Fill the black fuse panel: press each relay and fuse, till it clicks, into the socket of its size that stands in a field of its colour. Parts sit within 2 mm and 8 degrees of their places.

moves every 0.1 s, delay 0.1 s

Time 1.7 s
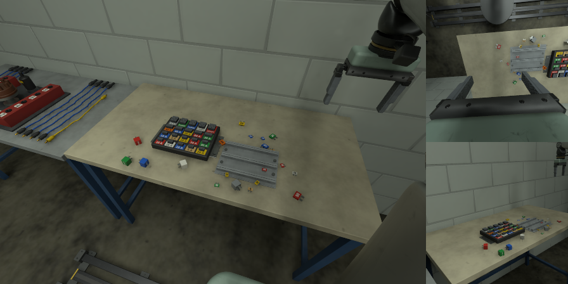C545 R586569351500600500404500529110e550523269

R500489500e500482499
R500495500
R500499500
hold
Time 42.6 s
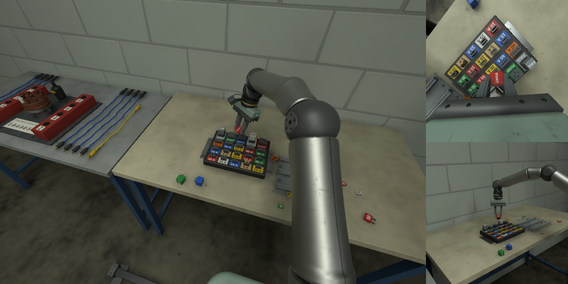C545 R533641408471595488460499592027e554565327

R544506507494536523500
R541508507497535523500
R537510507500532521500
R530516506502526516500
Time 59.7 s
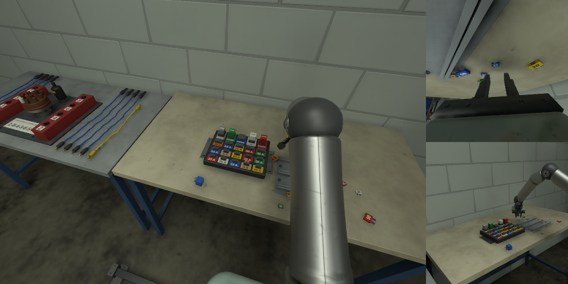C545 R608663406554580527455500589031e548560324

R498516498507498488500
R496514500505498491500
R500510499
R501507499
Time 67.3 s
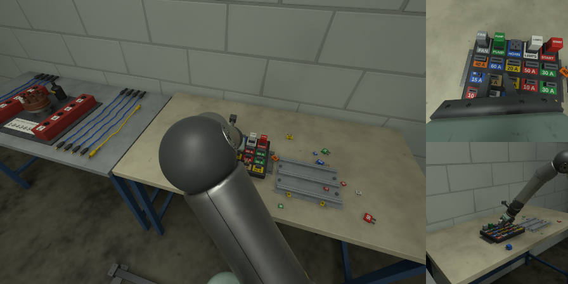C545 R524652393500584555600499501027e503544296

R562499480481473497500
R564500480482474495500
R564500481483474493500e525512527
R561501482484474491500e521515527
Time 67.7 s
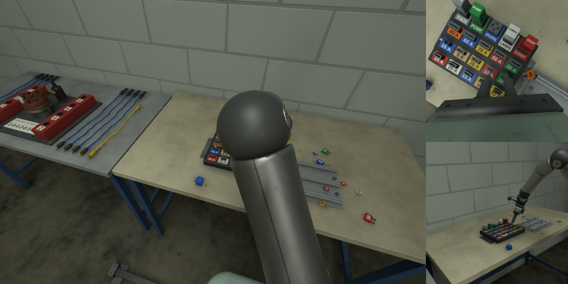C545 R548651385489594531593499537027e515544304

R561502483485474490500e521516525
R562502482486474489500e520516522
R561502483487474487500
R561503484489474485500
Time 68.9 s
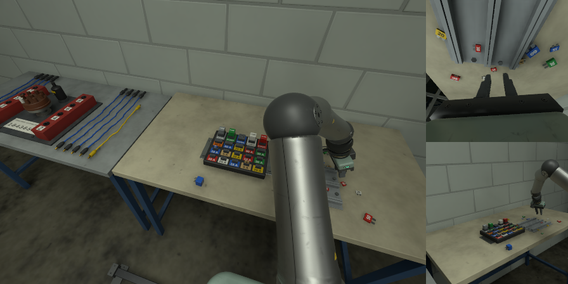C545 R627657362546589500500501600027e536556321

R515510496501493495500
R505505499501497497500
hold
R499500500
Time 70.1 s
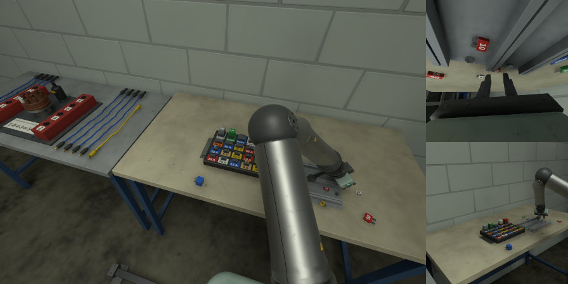C545 R635668360569572511484500599027e530568328

R501506499
R500503500
hold
R500501500500500500473
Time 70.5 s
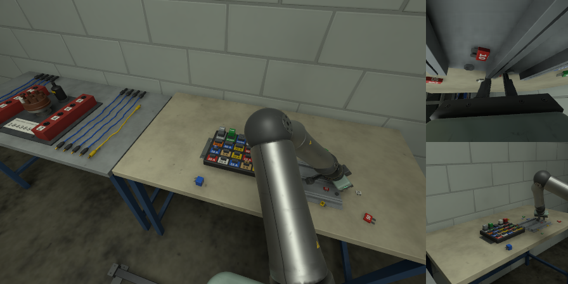C545 R635670360569571511484500599027e529570330

hold
hold
hold
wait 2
R500493500
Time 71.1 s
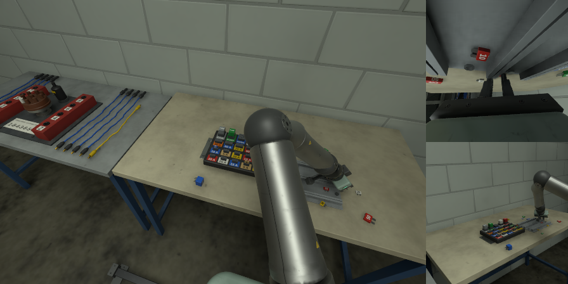C545 R635670360570571511484500599018e529570330

R498483501500501501500
R492472502500505504500
R483467505499511508500
R469469509500520515500
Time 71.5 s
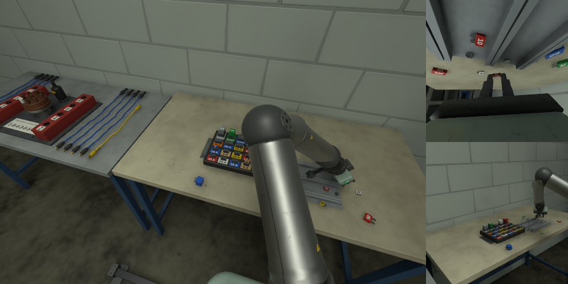C545 R632662360567574508489499599018e527566327

R455474513501528522500
R449481514503532525500
R447488515506533526500
R445492515510534525500
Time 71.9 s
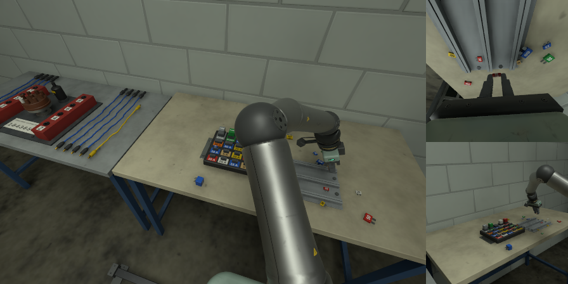C545 R610651367533593488537499593018e524561323

R443494515513534524500e505486491
R442496515517534522500e498482486
R442499516520535520500
R441500516522535517500
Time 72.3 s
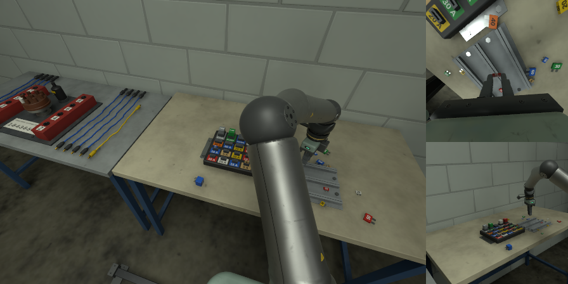C545 R588649373502600500575498566018e524556319

R441500517523534514500
R442501518525533510500e476476465
R445502517525532507500e474481465
R454503514521528504500
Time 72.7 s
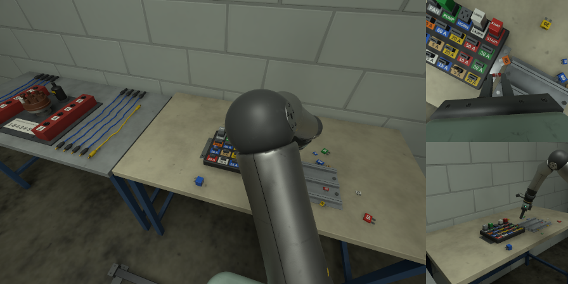C545 R562649381493592539598499520018e516545306

R463504512517523501500
R467506511515521499500
R468508509515520498500e446523489
R471511509514518498500e431540490
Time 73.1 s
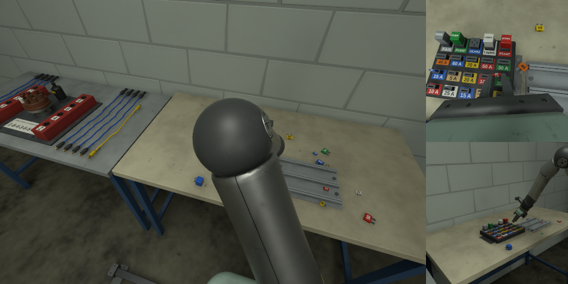C545 R544652386513577563598500481018e498546295

R481511508510511498500e446538494
R492510504505505499500e470527499
R499507502
R499503501
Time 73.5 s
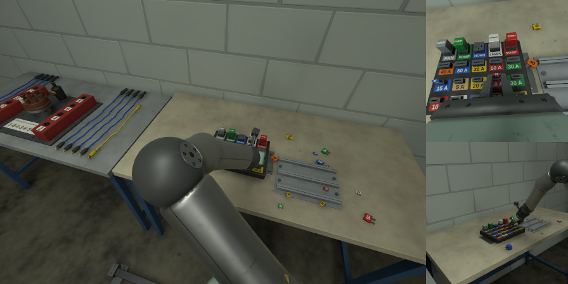C545 R539656388521570568595500470018e483557293

hold
hold
hold
R500501500
R500502500
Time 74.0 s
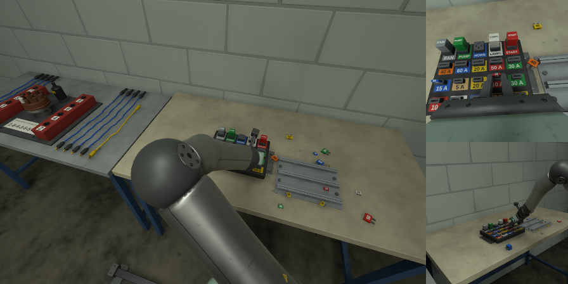C545 R539657388521570568595500470018e483558294

R500503500
R500503500
R500503500
R500503500
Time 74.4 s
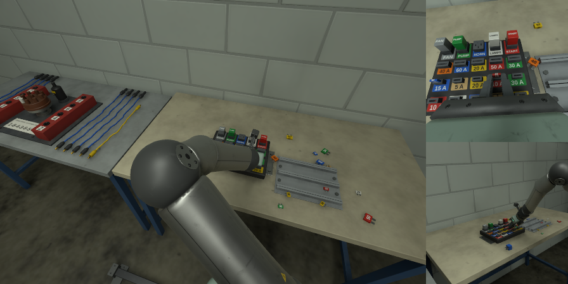C545 R539658388521570568595500470018e482559294

R500509500
R500515500
R500513500
hold
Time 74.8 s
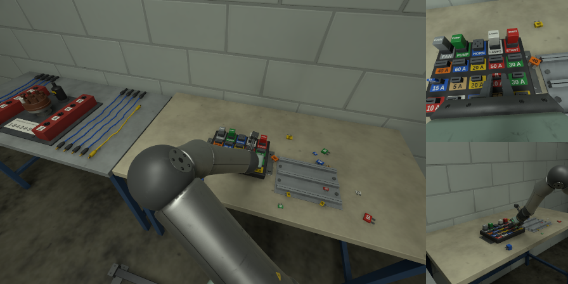C545 R539660389521569569595501470018e480562295

R500504500497500500500
R500498500
R500497500
hold
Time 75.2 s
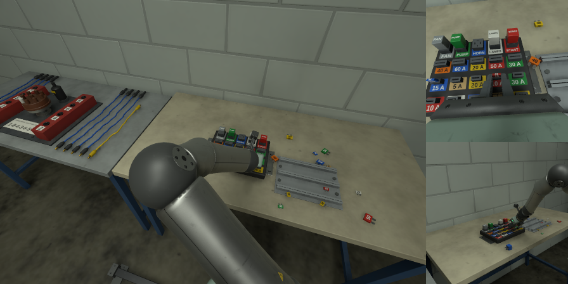C545 R539659388521571567595500470018e482560295

hold
R500498500500500500510
R500499500501500500509
hold
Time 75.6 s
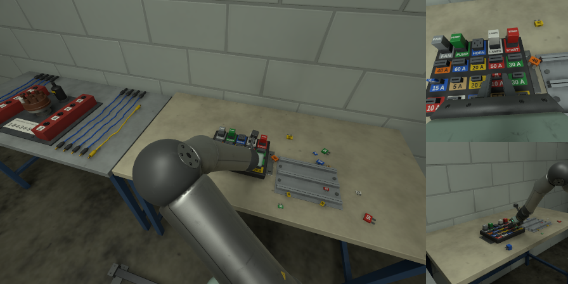C545 R539659389521571568595500470027e482560295

R499501499
hold
hold
hold
hold
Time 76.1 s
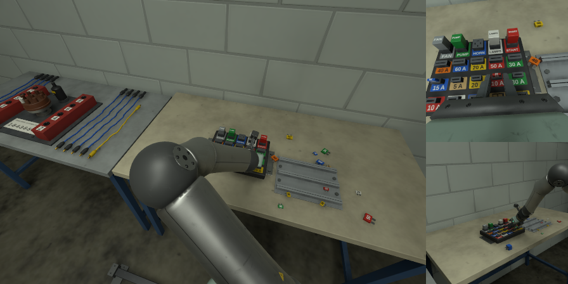C545 R539659388521570568595500470027e481560295

R502493499499500500500
R506486496497498500500
R517484489493494502500
R528488481489490503500e564454503
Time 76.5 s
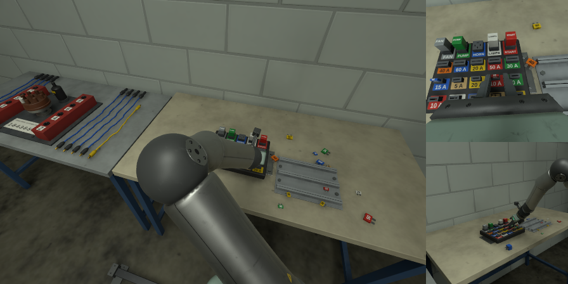C545 R542655386518574565597500474027e491550294

R535491477486488503500e571458502
R535494477486487502500e559471502
R538496476485486502514e539487505
R544498471482484501500e524499512
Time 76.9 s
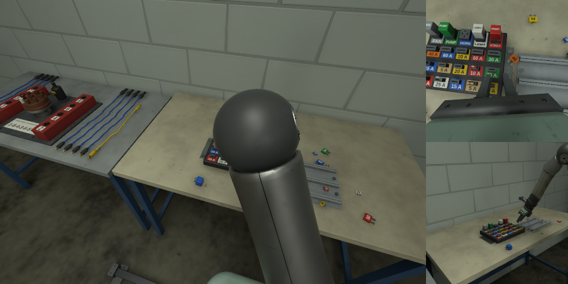C545 R555652377505585553600500490030e512539295

R551500467479482499500e518507519
R554501465477481498500e517513525
R554502465477481496500e516516527
R554502465479481495500e516518527
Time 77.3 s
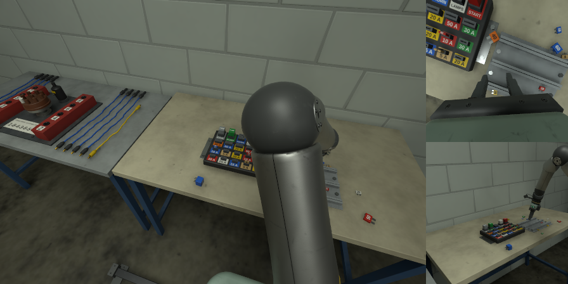C545 R578651363496597523598500518041e522540302

R553503466480481494500
R553504467480481492500
R553505468480482490500
R552506468481482489500
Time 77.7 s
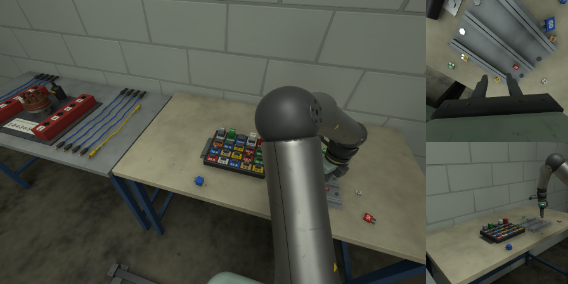C545 R601652347504600492589500545041e529548313

R552507469482481488500
R551508469484481486500
R550510470485482485500
R545512473487484486500
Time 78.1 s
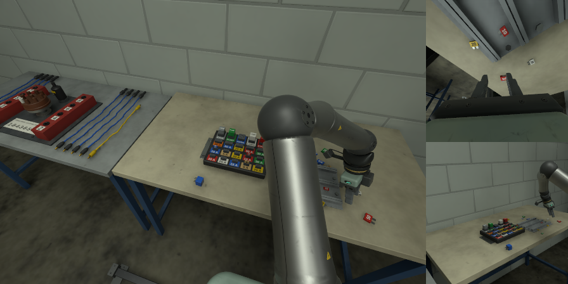C545 R624656333527592471573500568041e533557322

R538514477489486487500
R527516484493490490500
R516515491497493494500
R507509496499497497500
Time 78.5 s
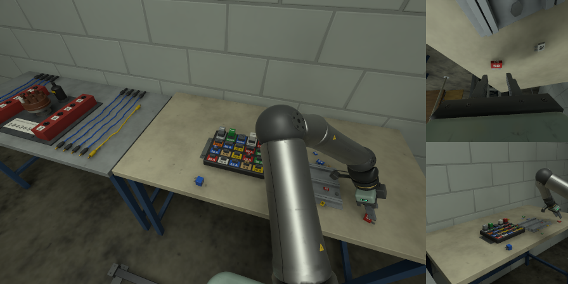C545 R640663324548581465558500581041e535568329

hold
hold
R499500500500500500500
hold
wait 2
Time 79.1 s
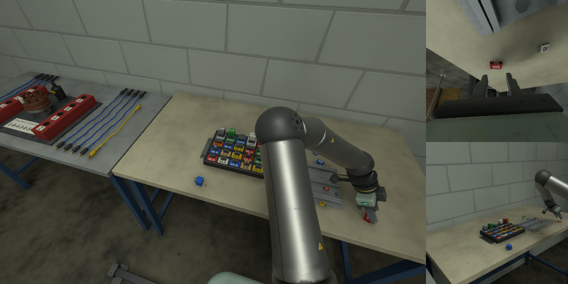C545 R640663323549580465558500581041e535569330

hold
R499503501498502497500
R499507501495504494500
R499508501494505492500
R500508500495506493500
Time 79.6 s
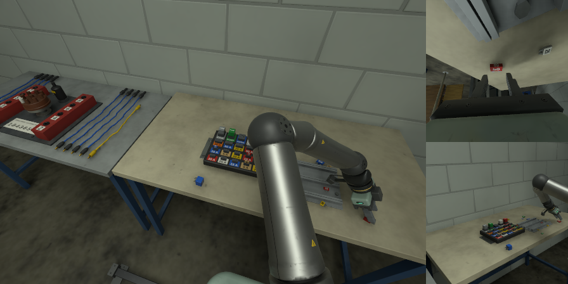C545 R640666323553574458562500578041e530579334

R499511500497504496500
R500513501
R500509500
R500505500
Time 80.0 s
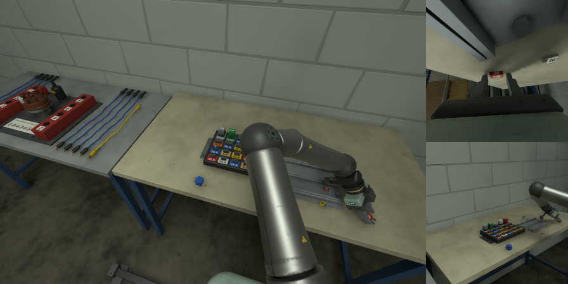C545 R639670324554571454565500576041e529586336

hold
hold
R500502500500500500460
hold
hold
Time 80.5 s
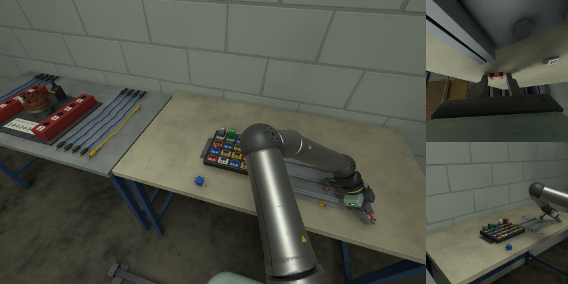C545 R640670324554570454565500576039e529587336

hold
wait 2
R500494500
R499484501501500501500e496490496
R494472504502502502500
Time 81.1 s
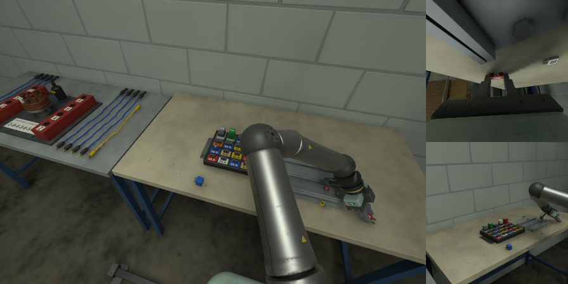C545 R639669324554570454565500576028e529586336

R487466510504505505500
R474466520509509509500
R462471529513513513500
R455478535515516514500
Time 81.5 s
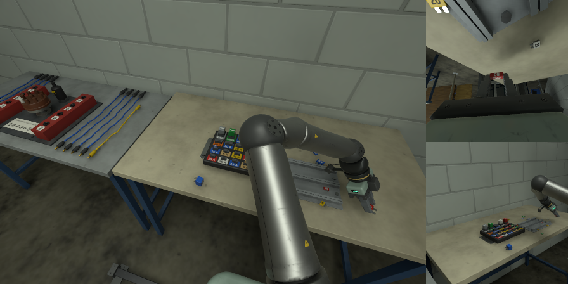C545 R633656329545578456571499571028e527574331

R452485537517517514500
R450490538519517513500
R449492539521518513500
R449494540521518511500
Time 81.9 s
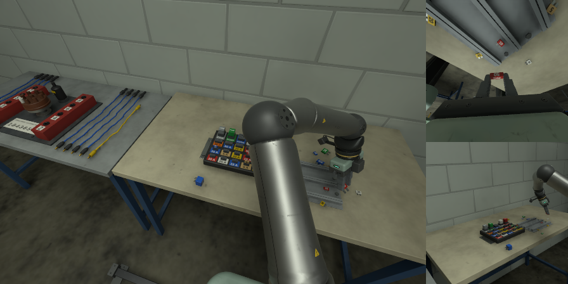C545 R612648345518594471586499551028e526561323

R448496540522517510500e487481482
R448498540523517508500
R449499540523518507500
R449500540523518505500
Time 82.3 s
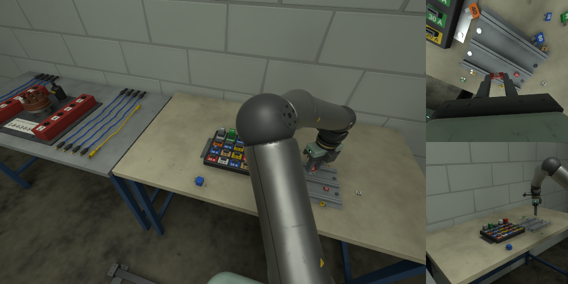C545 R590646362500600502596499527028e521552315

R448500541524518503500e475488476
R448501541524517501500e472493477
R449502541524517500500e472497480
R450504540523517498500e471502484
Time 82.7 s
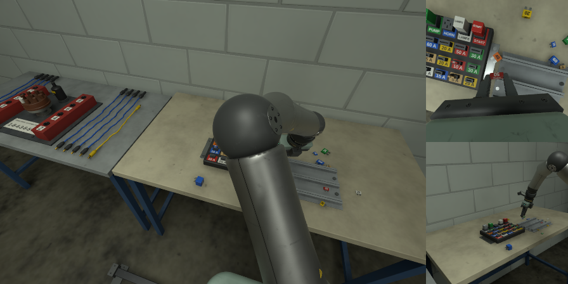C545 R567646381500593537600500500028e510547305

R453506538522516497500e468509489
R461509531518514496500e465519495
R471512523514511496500e462529499
R483513514508506497500e468529502
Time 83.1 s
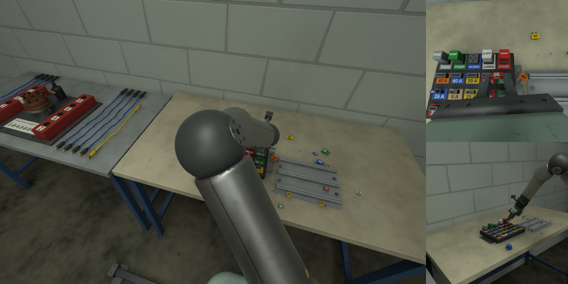C545 R547649397516577562597500475028e496551300

R493511507504502499500e479523504
R498506503
hold
R500501500
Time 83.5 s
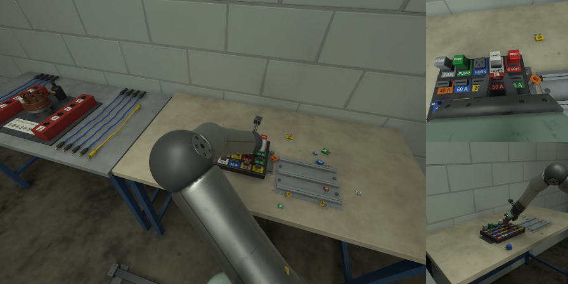C545 R543653401521571567595500470028e487560301

hold
hold
R500501500
R500503499500501500500
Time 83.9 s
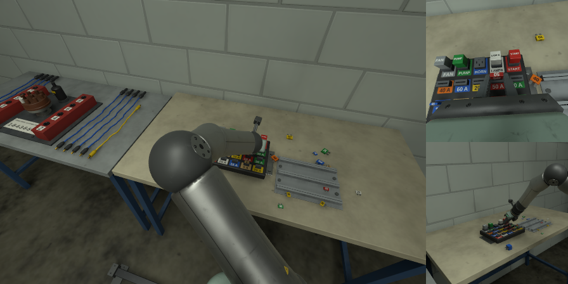C545 R543654401521571567595500470028e487560301

R500505499
R500505500
R500505500
R500504500
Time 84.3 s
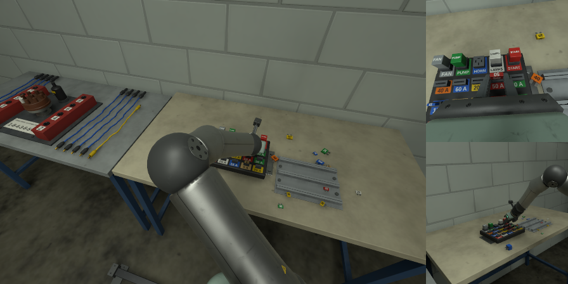C545 R543656401521571567595500469028e485563302

R500503500
hold
hold
R500508500
R500514500
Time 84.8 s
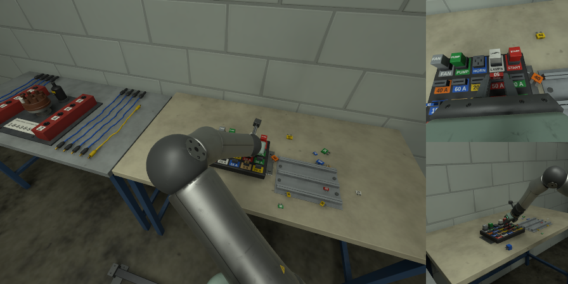C545 R543656401521571567595500469028e485563302

R500515500
R500515500
R500515500
R500513500
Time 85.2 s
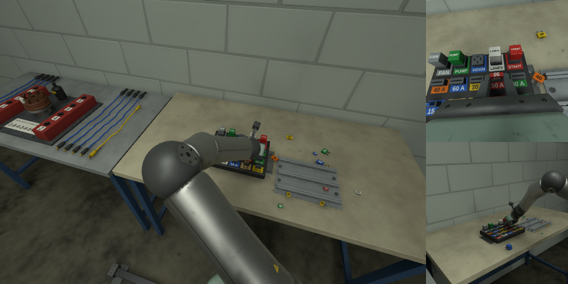C545 R543658401522569569595500470028e482568303

R500506500
R500499500
R500498500
hold
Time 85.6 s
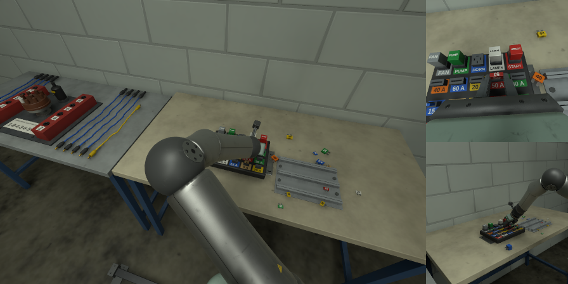C545 R542658401521571567595500470028e484565302

hold
R500499499500500500510
R500500499500500500509
hold
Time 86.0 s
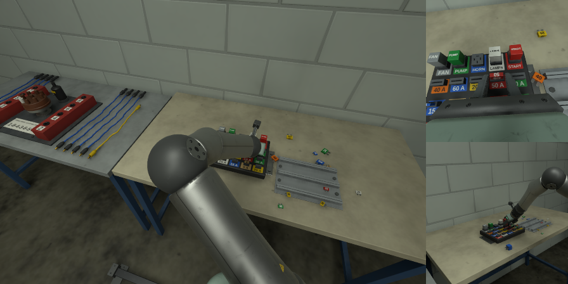C545 R543658401521571567595500470038e485564303

hold
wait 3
R499494499499497500500
R497488498498492500500e509486496
R494488495495483501500e515483498
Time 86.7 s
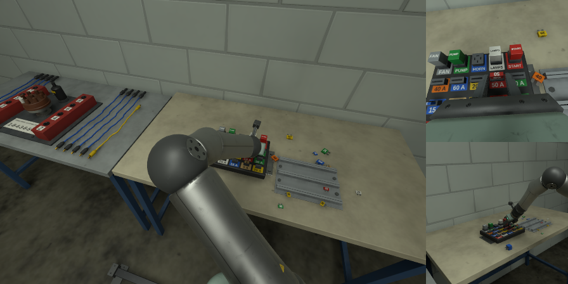C545 R542656400519572567596500473037e487561302

R491492491492475501500
R489495489489466500500
R486497488488460499500e527489512
R485499487487457497500e521497514
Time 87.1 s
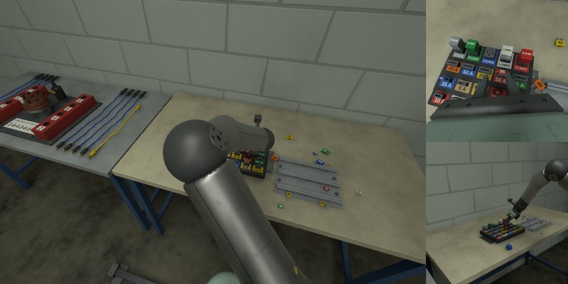C545 R538653396491580559599499516037e497554304

R484500487487456494500e517503515
R485500488488455492500e511507515
R484501488489454490503e505510514
R483501488491454489500e499511510
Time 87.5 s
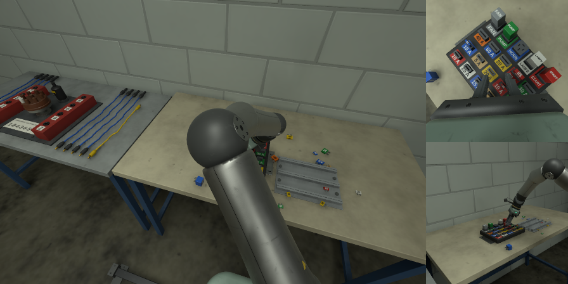C545 R532652391471590533573499568037e502555309

R482501489494453487500e494511505
R481501489496452486500e488508499
R481501489499453485500e484505493
R480502489502453485500e480501486
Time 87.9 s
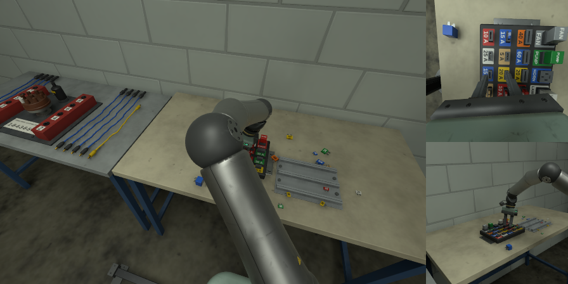C545 R524653386478597503509499600040e499560311

R478502489504452486500e479497480
R478502489507451487500e480491474
R478502489510451488500
R477502488512452490500
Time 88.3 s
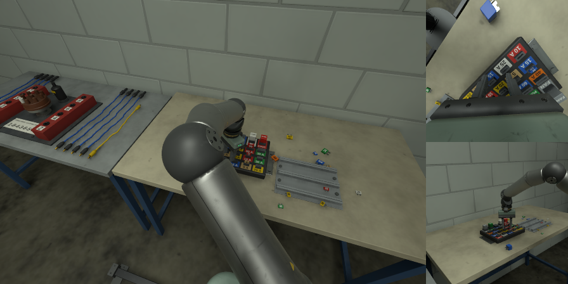C545 R515654382500600500439499580040e490558302

R476502487513452492500
R476503486514452495500
R477503486514454498500e528468481
R480503487513459500500e538471492
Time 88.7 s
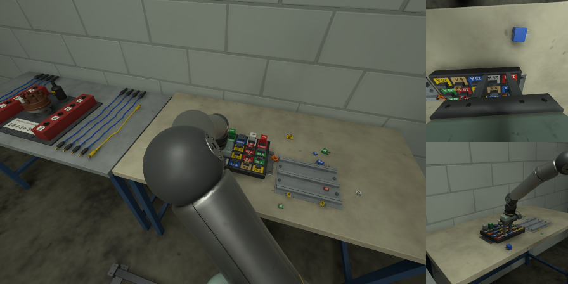C545 R503655375501597525400499508040e495543287

R483503488511463502500e548475503
R485502489510467503500e552480509
R487502491508471504500e547487512
R488502491507474504500
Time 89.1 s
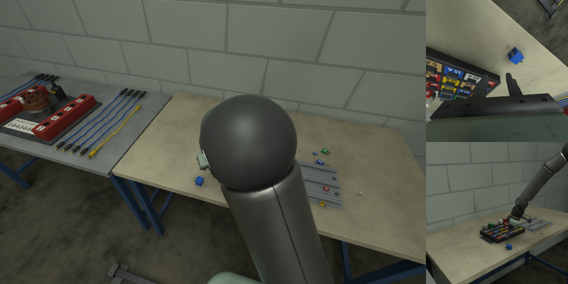C545 R495656370481591537410500456040e516534290

R488503492506475504500
R488503490506473505500
R485504489506470507500e536506519
R487505490505471508500e523509518
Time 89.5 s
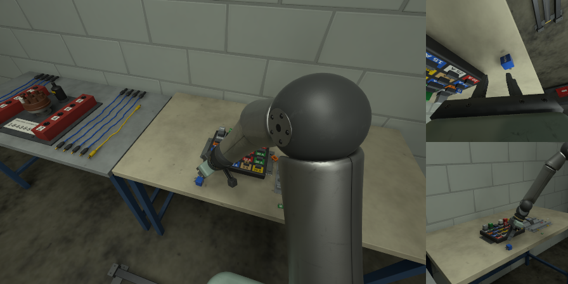C545 R491658366464586535430500428040e531534295

R488507491504476507500
R493507494503484505500
R497503498501493502500
hold
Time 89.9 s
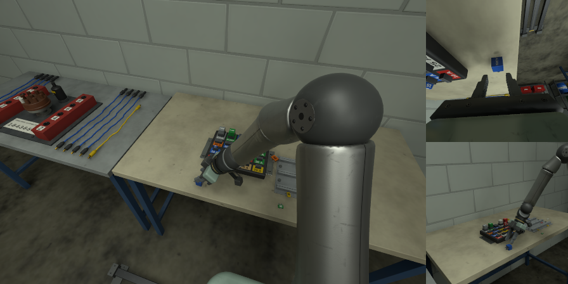C545 R486660363445580524460500408040e538538303

hold
hold
R500503498503499507500
R500506497505498513500
